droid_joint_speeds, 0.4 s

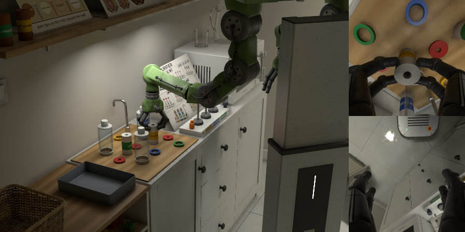R joints -13 -48 85 80 106 164 29, 366 -130 1031, 0 0 -100, 0 100 0, 126, tips 18 -74 147, 18 74 147, -18 74 147, -18 -74 147. L joints 37 -4 38 66 136 125 11, 419 449 877, 0 0 -100, -1 100 0, 27, tips 18 23 130, 18 -20 130, -18 -21 131, -18 22 130. Torso joints 810. Base. Camera -1525 891 1749, 89 -25 -38, -27 -96 -1

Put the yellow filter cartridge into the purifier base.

[0.00, 0.00, 0.00, 0.00, 0.00, 0.00, 0.00, 0.00, 0.000, 0.000, 0.000, 0.000, 0.000, 0.000, 0.000, 0.000, 0.000, 0.000, 0.000, 0.000, 0.00, -0.01, 0.05, 0.01, -0.04, 0.07, -0.05, 0.91, 0.000, -0.013, -0.006, 0.000, 0.023, -0.013, 0.000, 0.022, -0.013, 0.000, -0.022, -0.013, 0.000, 0.000, 0.000, 0.000]
